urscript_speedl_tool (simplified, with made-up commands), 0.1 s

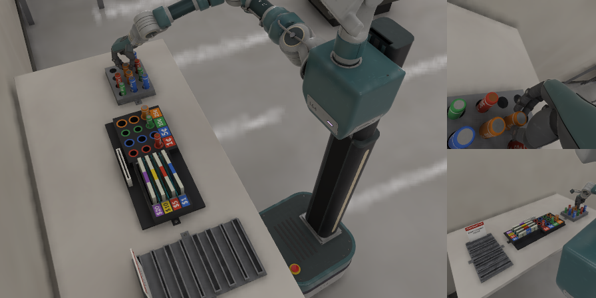R -349 1107 1245, 0 100 0, -95 0 33, 20, tips 15 28 124, 24 63 125, 6 63 125, -10 40 66, -22 39 60. Base. Camera 1179, 1 79 61, 100 -1 0

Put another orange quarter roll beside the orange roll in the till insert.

speedl(in_tool([0.000, 0.000, 0.000, 0.00, 0.00, 0.00]), a=5)
rq_move(245)
set_thumb([0.000, 0.016, -0.007])
set_index([-0.007, -0.013, -0.008])
set_middle([0.000, 0.000, 0.000])
set_ring([0.000, 0.000, -0.010])
set_little([0.000, 0.000, 0.000])
set_base([0.000, 0.000, 0.00])
